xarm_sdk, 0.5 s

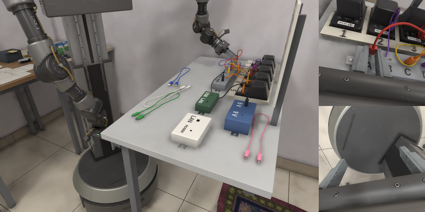R 130 -70 506, -20 6 -98, -76 -64 11, 110. L 249 747 866, 73 41 -54, 49 -87 0, 15. Base. Camera 1084 -253 1239, -76 43 -48, 51 86 -4
right.set_servo_cartesian([130.0, -70.5, 505.9, 173.5, 10.0, -51.0])
right.set_gripper_position(850)
left.set_servo_cartesian([249.4, 746.6, 866.0, -179.7, -57.2, 29.2])
left.set_gripper_position(114)
base.move(0.0, 0.0, 0.0)

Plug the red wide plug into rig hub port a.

right.set_servo_cartesian([130.1, -70.7, 505.8, 173.5, 10.1, -51.0])
left.set_servo_cartesian([248.9, 745.7, 853.4, -179.7, -57.1, 29.2])
left.set_gripper_position(2)
